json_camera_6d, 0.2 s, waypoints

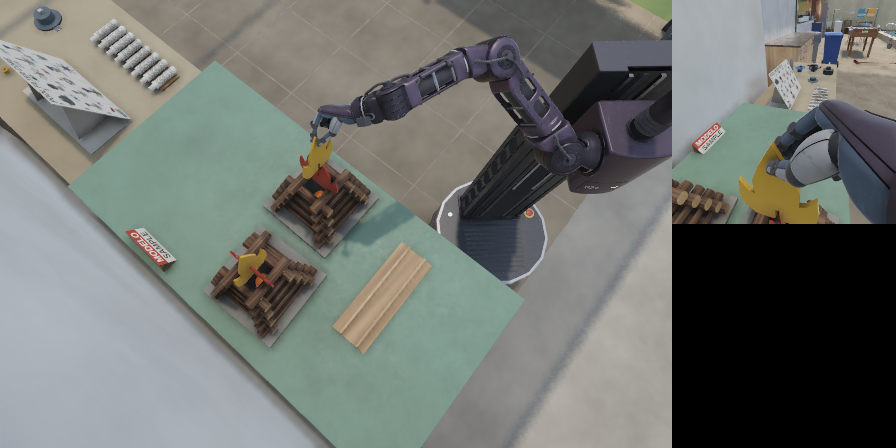R -45 -200 940, -50 67 55, -73 -66 14, 1, tips 13 30 105, 20 44 106, 6 44 106, -8 36 47, -18 35 43. Base. Camera 1225, 0 -31 -95
{"arm": {"position": [-0.045, -0.200, 0.940], "rotation": [-0.461, 0.338, -0.821, -0.735, -0.664, 0.139], "gripper": 0.001, "thumb": [0.013, 0.030, 0.105], "index": [0.020, 0.044, 0.106], "middle": [0.006, 0.044, 0.106], "ring": [-0.008, 0.036, 0.047], "little": [-0.018, 0.035, 0.043]}, "base": [0.000, 0.000, 0.000]}

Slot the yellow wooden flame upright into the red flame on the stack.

{"arm": {"position": [-0.044, -0.199, 0.942], "rotation": [-0.462, 0.337, -0.821, -0.734, -0.664, 0.141], "gripper": 0.000, "thumb": [0.014, 0.043, 0.100], "index": [0.019, 0.038, 0.103], "middle": [0.005, 0.037, 0.102], "ring": [-0.008, 0.035, 0.048], "little": [-0.018, 0.035, 0.043]}, "base": [0.001, 0.001, 0.000]}
